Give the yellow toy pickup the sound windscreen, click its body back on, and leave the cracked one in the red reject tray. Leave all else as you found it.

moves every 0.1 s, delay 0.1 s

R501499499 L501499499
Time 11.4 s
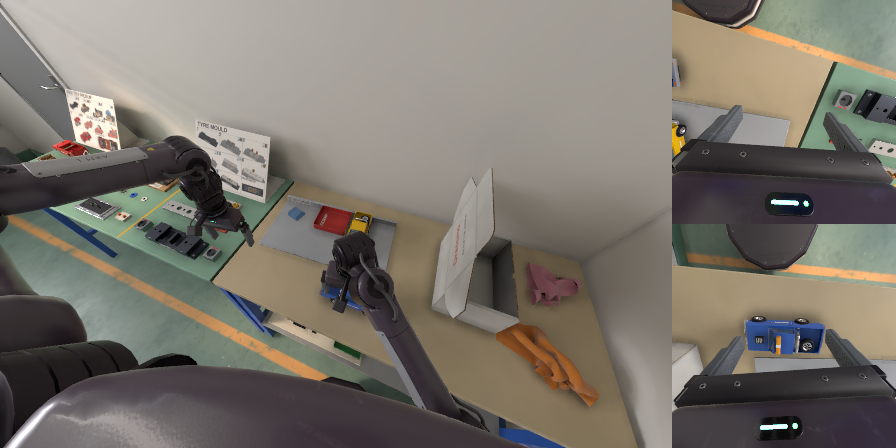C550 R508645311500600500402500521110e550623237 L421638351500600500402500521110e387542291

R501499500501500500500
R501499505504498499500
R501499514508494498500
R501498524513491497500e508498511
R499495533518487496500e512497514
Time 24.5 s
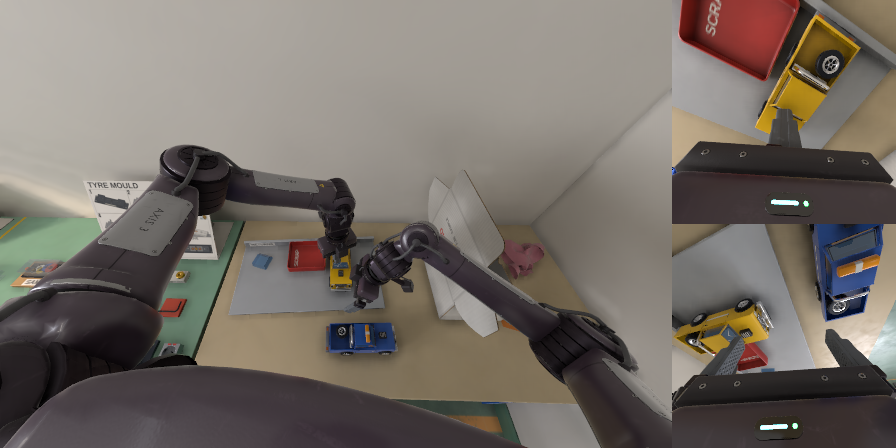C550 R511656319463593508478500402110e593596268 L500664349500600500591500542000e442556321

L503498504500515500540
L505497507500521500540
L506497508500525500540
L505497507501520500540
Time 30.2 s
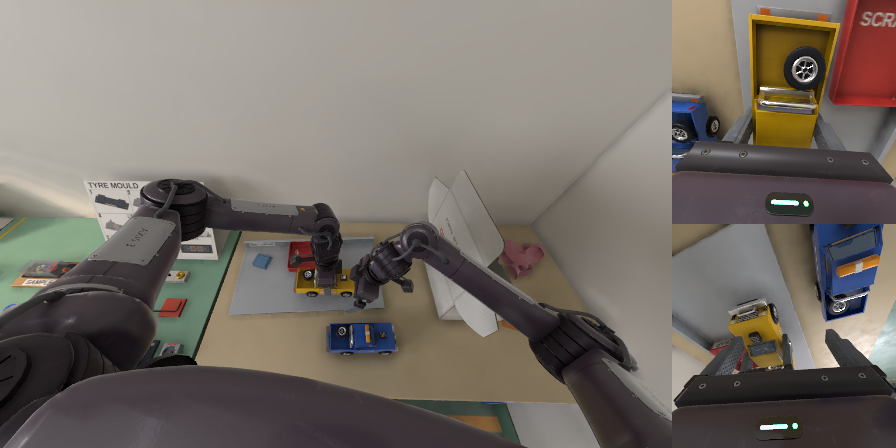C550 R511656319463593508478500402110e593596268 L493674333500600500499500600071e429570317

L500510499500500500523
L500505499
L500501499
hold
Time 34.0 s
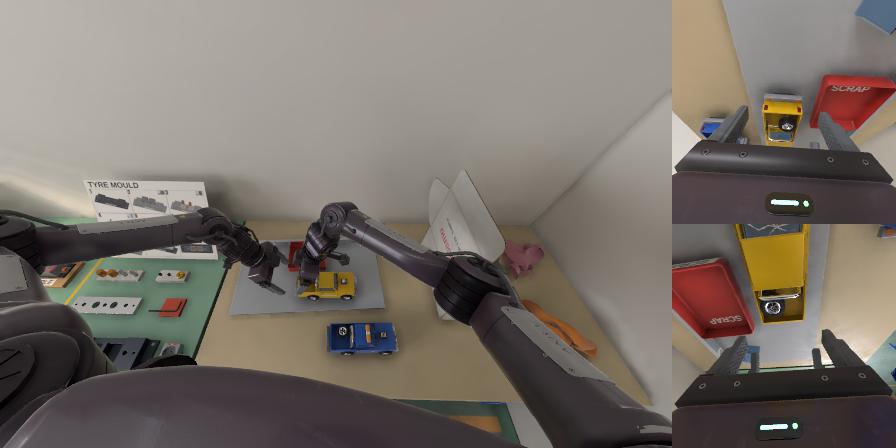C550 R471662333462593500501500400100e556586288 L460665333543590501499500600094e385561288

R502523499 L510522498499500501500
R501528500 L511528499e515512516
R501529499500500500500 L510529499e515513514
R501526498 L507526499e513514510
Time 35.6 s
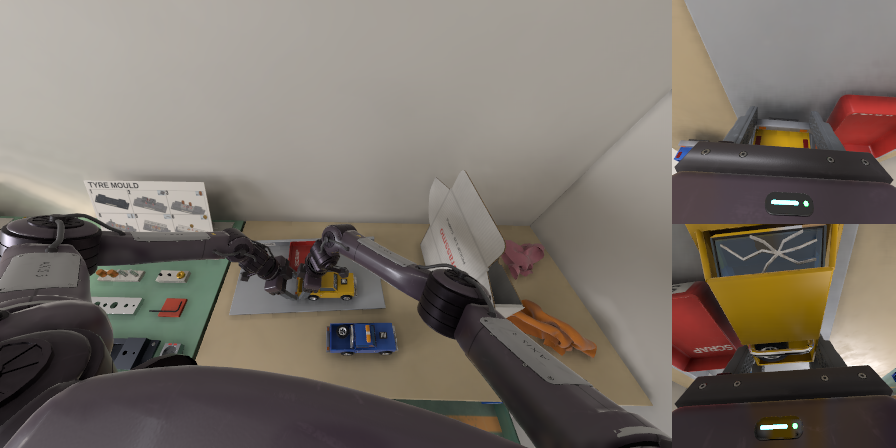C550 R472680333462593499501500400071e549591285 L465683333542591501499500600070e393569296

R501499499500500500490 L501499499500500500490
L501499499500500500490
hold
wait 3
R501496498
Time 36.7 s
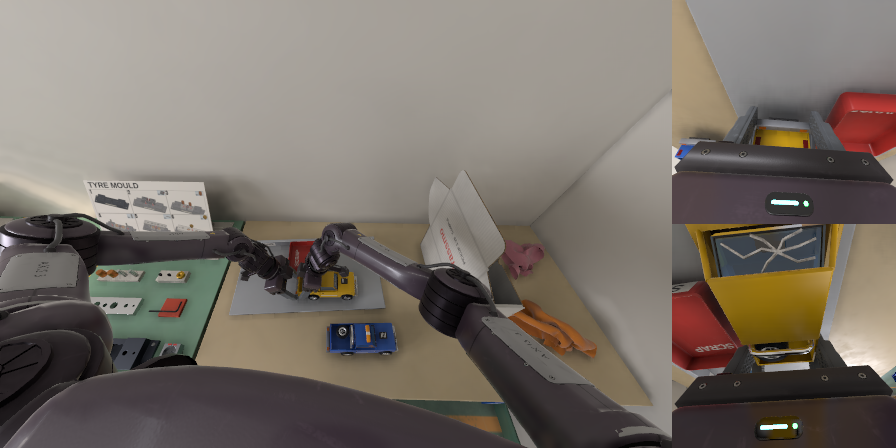C550 R471678333462593499501499400071e549591285 L465683333542591500499500600070e393569295

R502493499
hold
hold
hold
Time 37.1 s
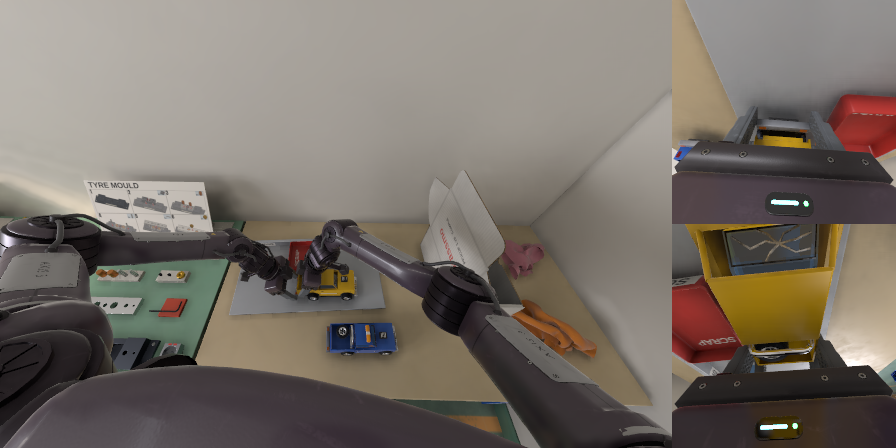C550 R472676333462593499501499400071e551590285 L465683333542591501498500600070e393569295

R501499498
hold
hold
R501493498
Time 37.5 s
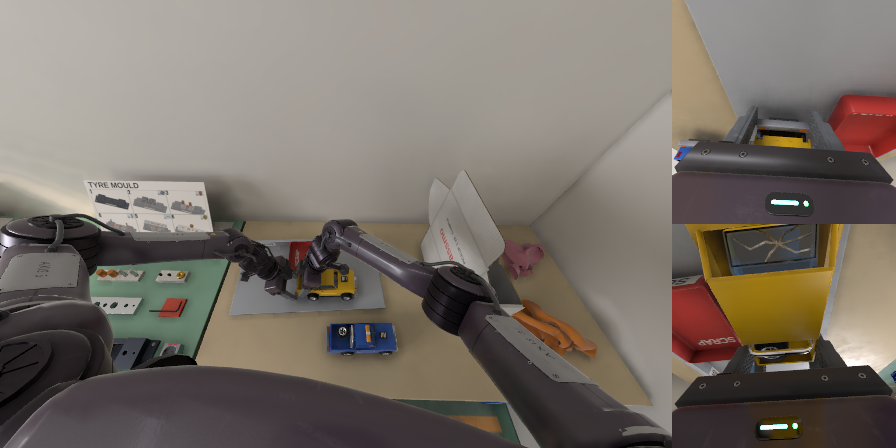C550 R472676333462593499501499400071e551590285 L465683333542591501498500600070e393569295

R501486498 L501499499500500500522
R501479498
R502474498
R504467498500501500500
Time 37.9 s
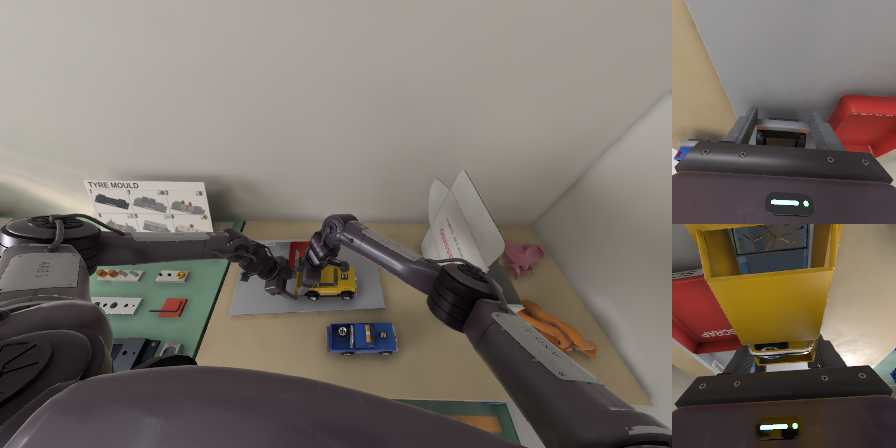C550 R472669333462593499501500400071e553589286 L465683333542591501498500600070e393569295

R508465496
R520473491500503500500
R533485487500505500500
R545494484500507500500
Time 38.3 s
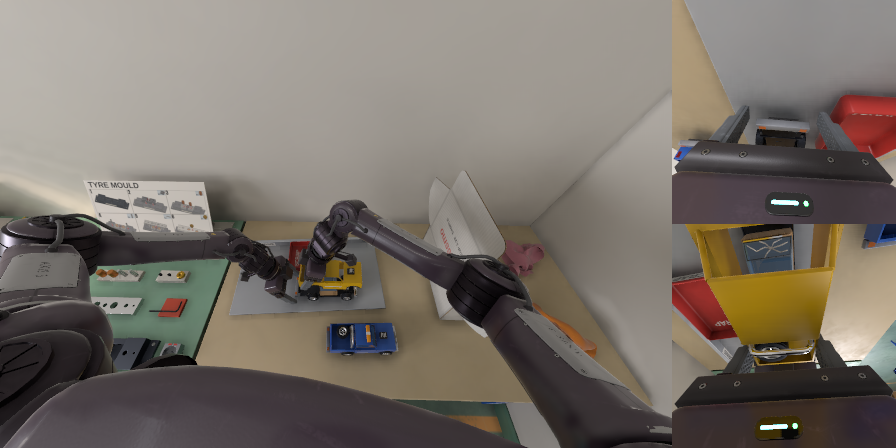C550 R480656330462593502496500400071e567588286 L465683333542591501499500600092e394569295

R551497482500508500500 L501498499
R551499481500508500500e549505479 L500491499
R549500482499507500500 L501482499
R541500485499506500500 L504468499500501501500
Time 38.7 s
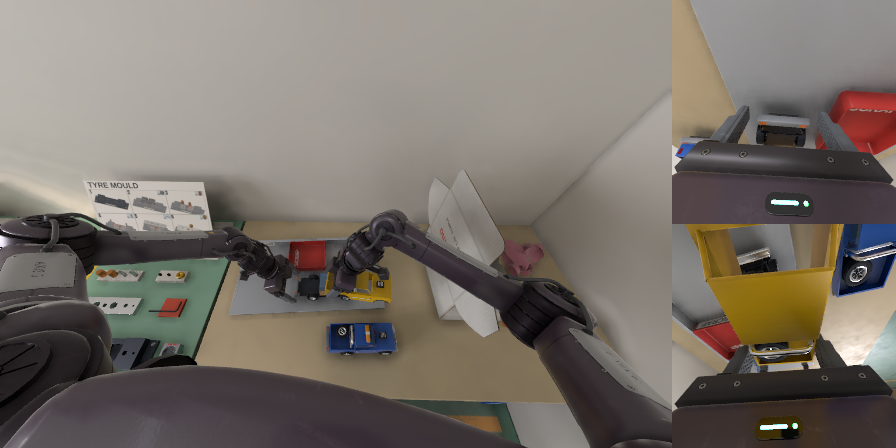C550 R499655323463593506485500401071e583591279 L465680333542591501498500600092e392568295

R532499487500505500500 L510458499500501502484
R522499491500503500500 L522461499500500504500
R514500495500502500500 L533470499500500506500e518493521
R507500498 L536480499500501507500
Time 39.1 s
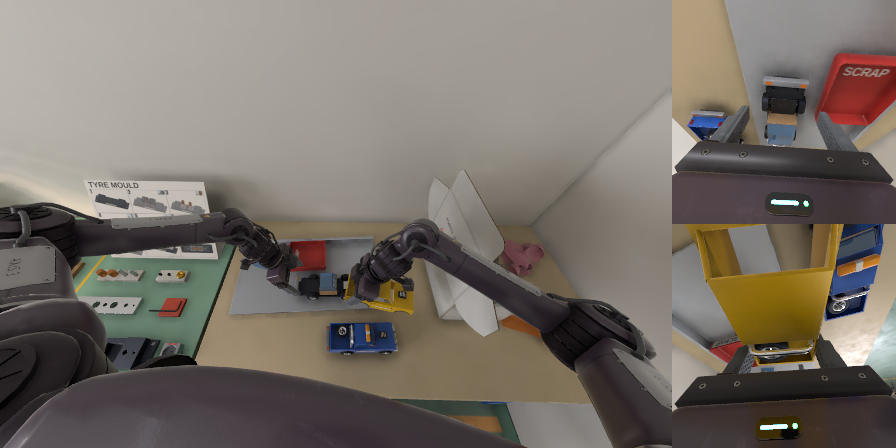C550 R512655319463593508479500402071e597591271 L472665333539592501499500600088e390563295

L532487500500501506500
R501499499 L522493499499500504500
L513495499500500502500
R500499498 L506497498500500501500
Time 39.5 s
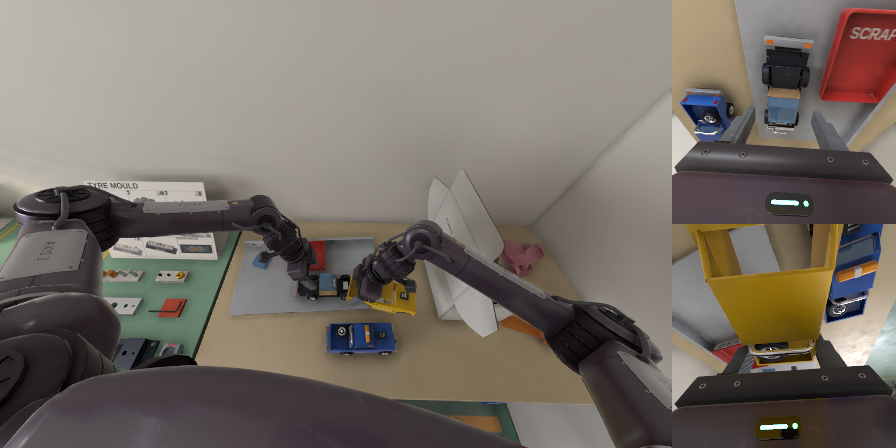C550 R512656319463592508478500402071e597591269 L483660333531595500499500600076e399563304

hold
hold
hold
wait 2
R500499499
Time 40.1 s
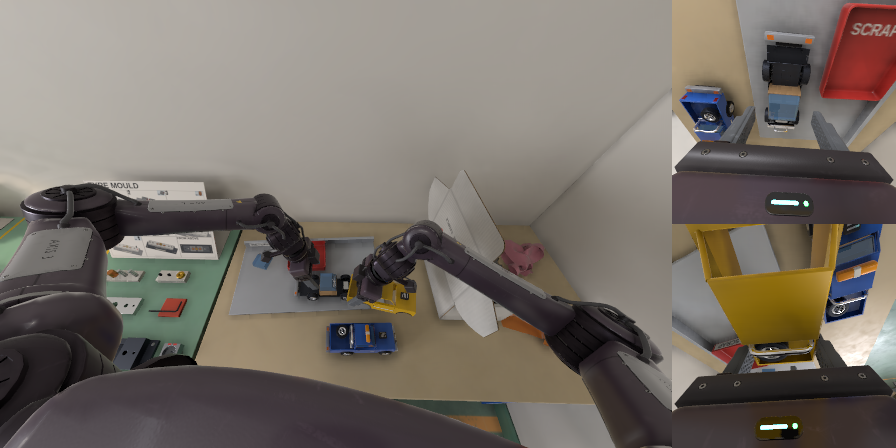C550 R512656319463593508478500402071e598591269 L484660333531595500500500600076e401563305

L500500497
R500499499
hold
hold
L509505500501500500496
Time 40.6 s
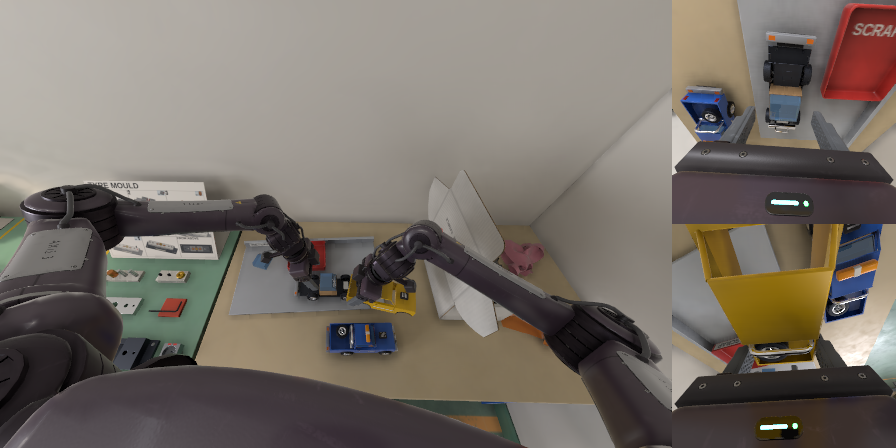C550 R512656319463593508478500402071e597591270 L484660333531595500500501600076e401563305

L517512500
L519519500
L516523500
L510520499
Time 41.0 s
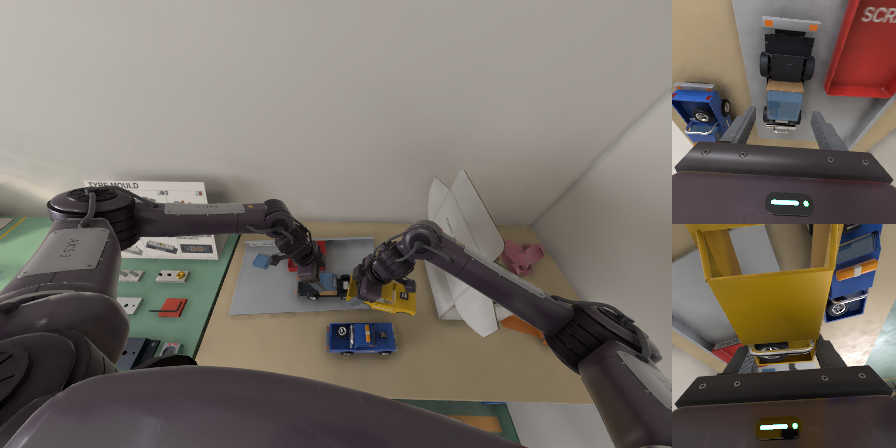C550 R512656319463593508478500402071e597591270 L490665333531595500500500600072e406566308

L504514499
L501507499
hold
hold
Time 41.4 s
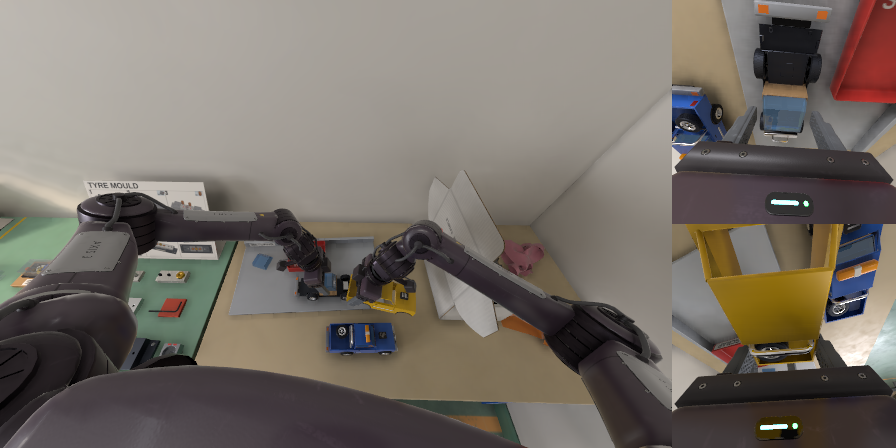C550 R512656319463593508478500402071e597591269 L492672333531595500500500600072e410570309

L500499499500499500478
hold
hold
hold
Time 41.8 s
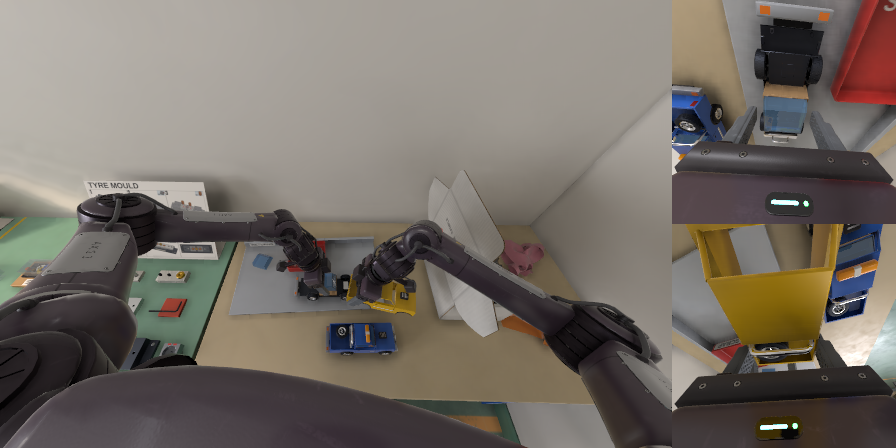C550 R512656319463593508478500402071e597591269 L492672333531595500499500600072e409570309

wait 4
L500499499500500500494
hold
hold
hold
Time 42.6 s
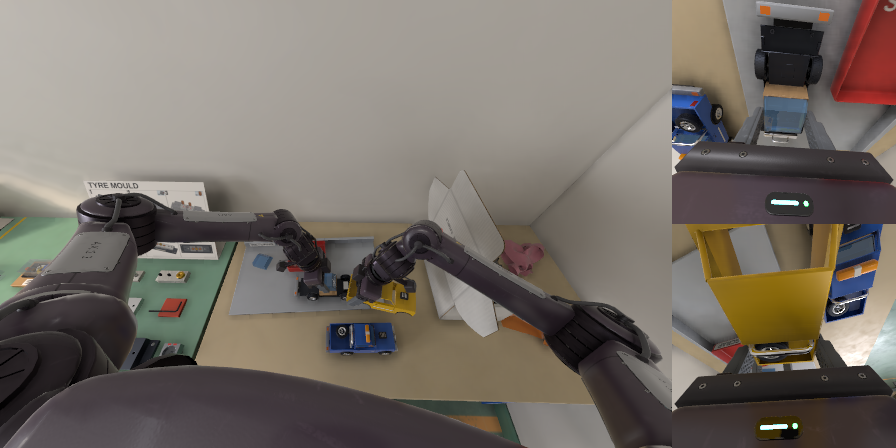C550 R512656319463593508478500402071e597591270 L492672333531595500499500600053e409570309

L501493499e502495503
L501486499
L500479499
L499474500
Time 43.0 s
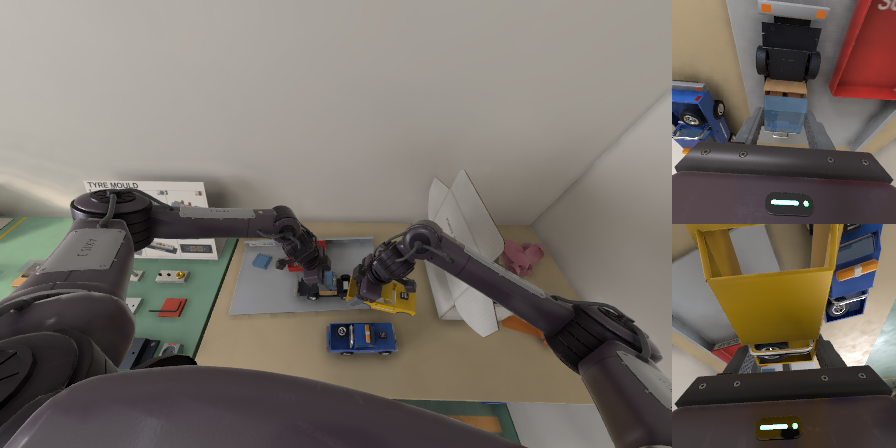C550 R512655319463593508478500402071e597591269 L492666333531595501499500600053e408567309

L497476504500498500500
L493482510500493501500
L486494521500487501500
L480503532500482501500
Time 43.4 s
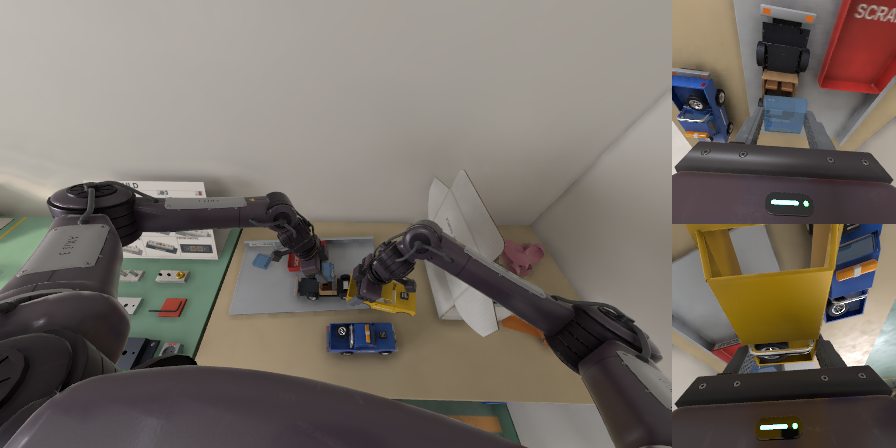C550 R512655319463593508478500402071e597591270 L490659337530595503491500600053e406564308

L476508537500479501500
L475508539500477500500e499501499
L475508538501477499500
L477508536501479499500
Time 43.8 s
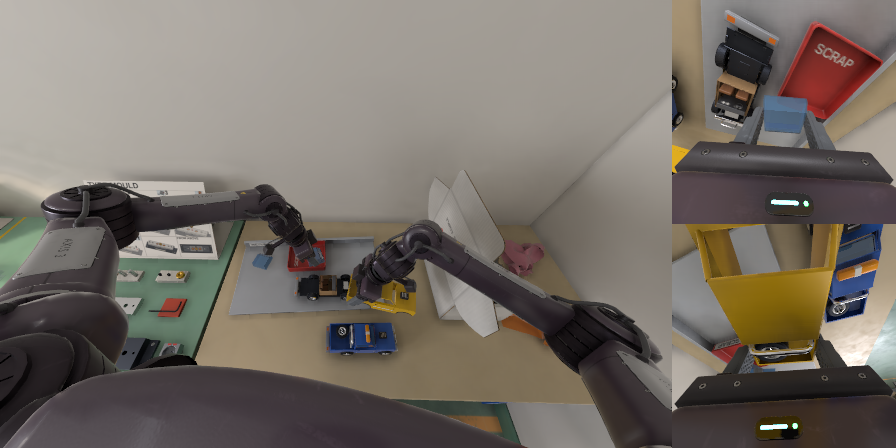C550 R512655319463593508478500402071e597591269 L478663356527595513456500590053e404565307

L482513527501484500500
L488516518501489500500
L494516509501494500500
L499511503
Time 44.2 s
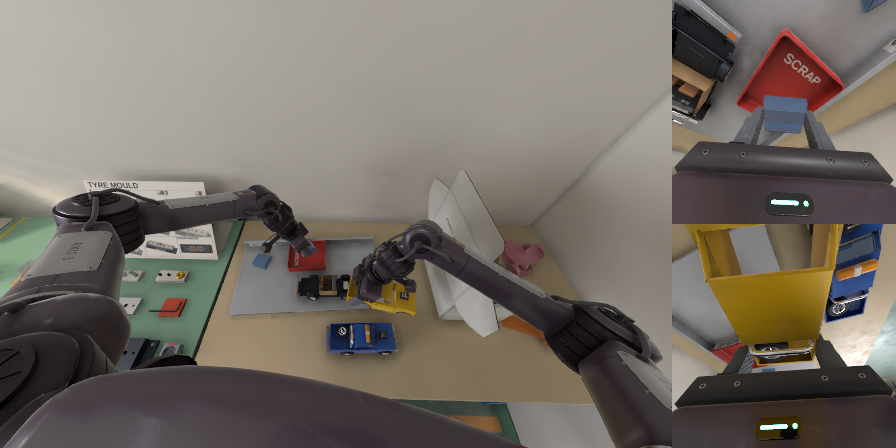C550 R512655319463593508478500402071e597591269 L472669365525595518440500580053e405568307

L500506499
hold
hold
hold
L500506497
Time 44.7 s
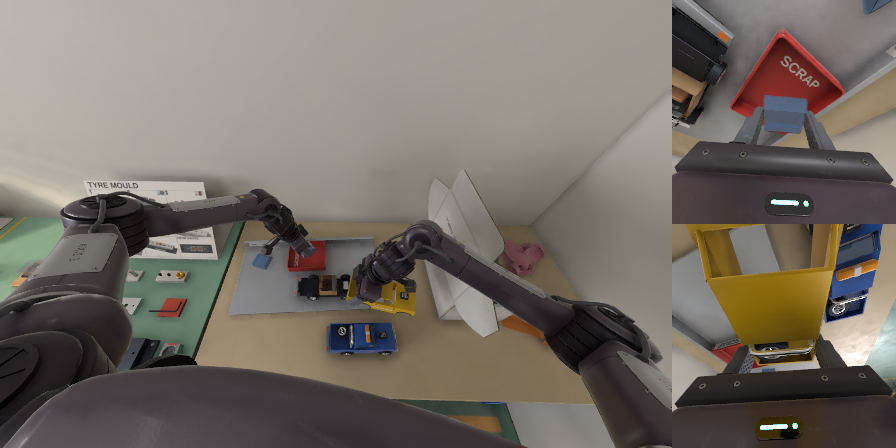C550 R512655319463593508478500402071e597591269 L472672365525595519440500580053e406569307

L500513497500499500500
L500519497
L501520498
L501517498
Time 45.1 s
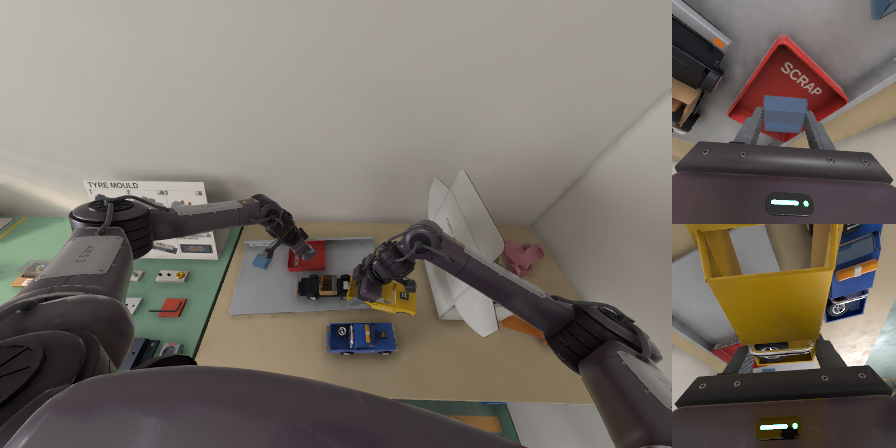C550 R512655319463593508478500402071e597591269 L471677365525595519439500580053e408572307

L501511499500500500514
L500506499
hold
hold
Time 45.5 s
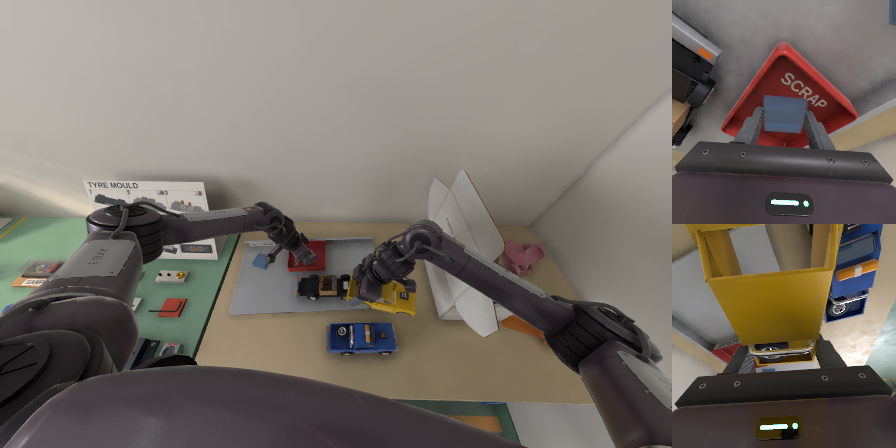C550 R512655319463593508478500402071e597591269 L471683365525595519439500580059e410575307

hold
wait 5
L500498499
hold
L501498499
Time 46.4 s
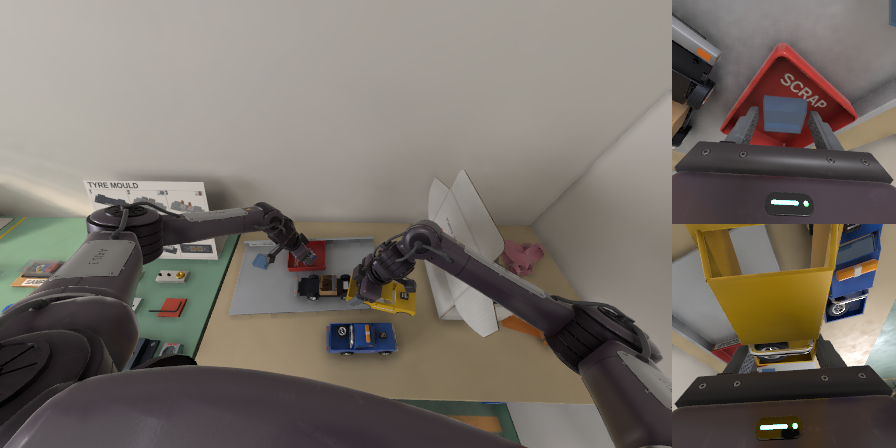C550 R512655319463593508478500402071e597591269 L471683365525595519439500580067e410575307

hold
hold
L500491499e501495503
L500481499e497488503
L500470499
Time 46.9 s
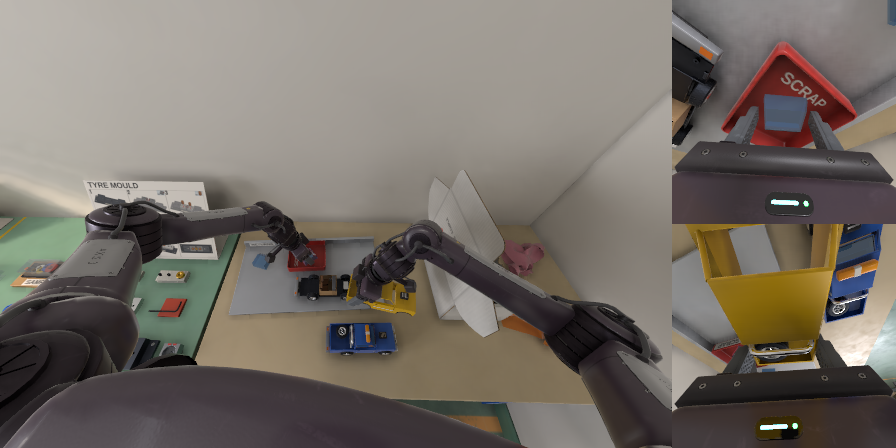C550 R512655319463593508478500402071e597591269 L472681365525595519440500580067e409574307

L499465498
L495466498499498500500
L489472497497495501512
L477486495494490503500
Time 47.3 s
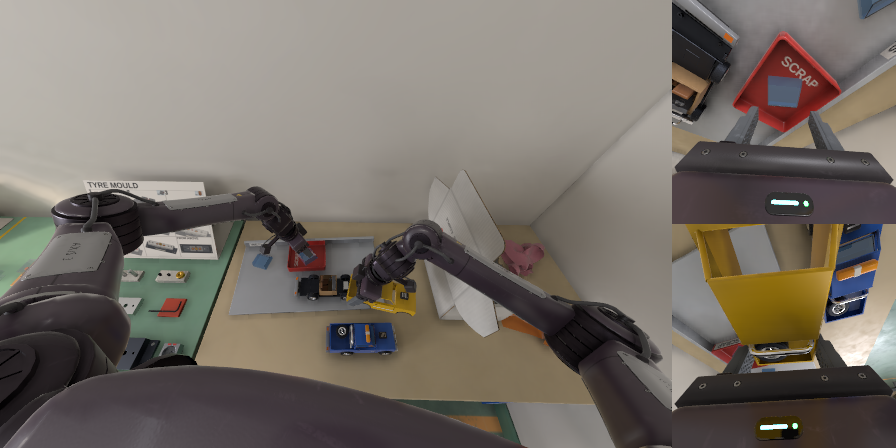C550 R512655319463593508478500402071e597591270 L470668365524595519438500579067e404567306

L465498494492485504500
L456506493491482505500
L452508492491480506500
L451508492491480506500e497498498
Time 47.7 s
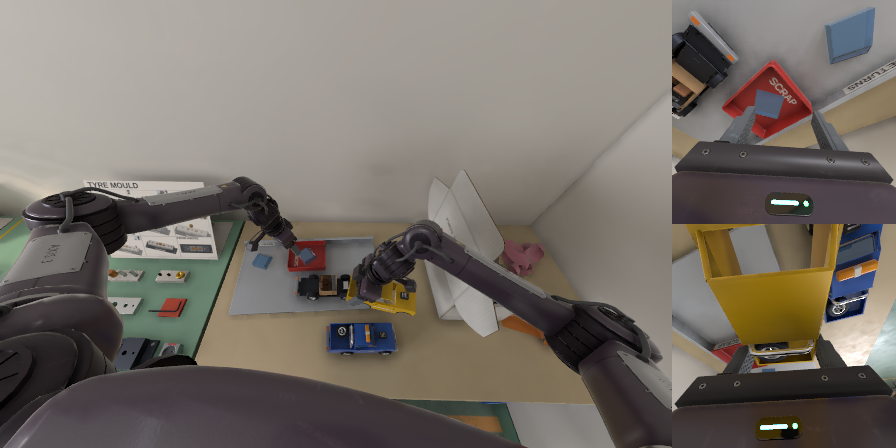C550 R512655319463593508478500402071e597591269 L456665363516598512423504564079e400565304

L455507492492481506500
L461505494494483506500
L469504494495486506500
L480502495497491504500
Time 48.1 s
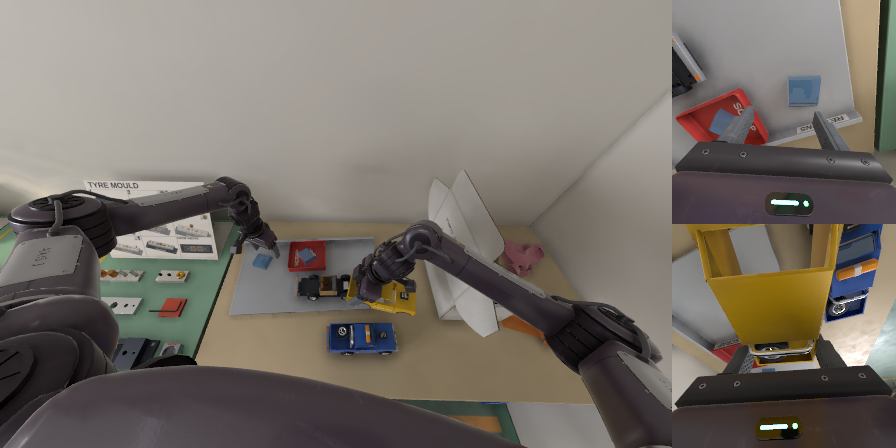C550 R512656319463593508478500402071e598591269 L436669360505600503408503539079e398565302

L488501497498495503500
L494500498
hold
hold
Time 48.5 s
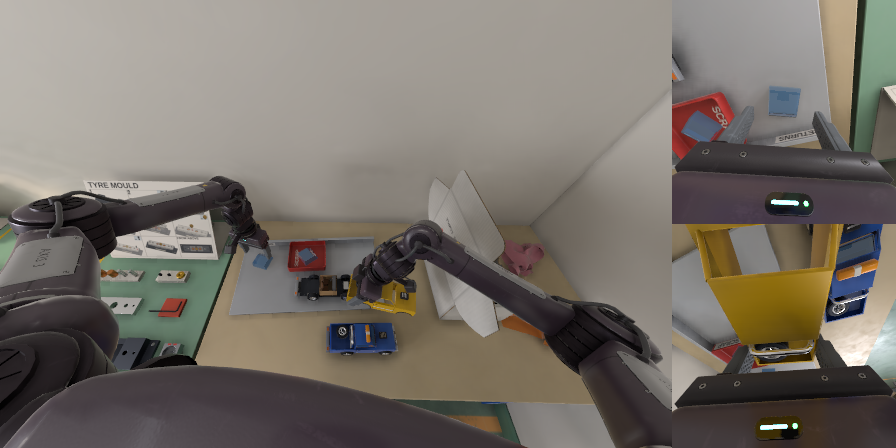C550 R512656319463593508478500402071e598591269 L429670359500600500404500529079e398565302

hold
L501508498501500500486
L501518498
L501525497
L501525499
